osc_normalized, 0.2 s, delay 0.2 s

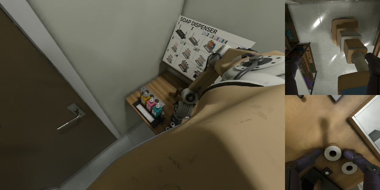R 122 -370 871, 0 0 -100, -71 71 0, 44, tips 0 -31 146, 0 30 146. L 332 229 1363, -18 0 -98, 0 -100 0, 126, tips 0 75 146, 0 -74 147. Base. Head -40 55. Camera 70 -48 1582, 44 -37 -82, -64 -77 0

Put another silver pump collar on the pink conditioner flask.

[0.000, 0.000, 0.000, 0.000, 0.000, 0.000, 0.43, 0.000, 0.027, 0.000, 0.000, -0.035, 0.000, 0.000, 0.000, 0.000, 0.000, 0.000, 0.000, -1.00, 0.000, 0.000, 0.000, 0.000, 0.000, 0.000, 0.000, 0.000, 0.000, 0.000, 0.000]
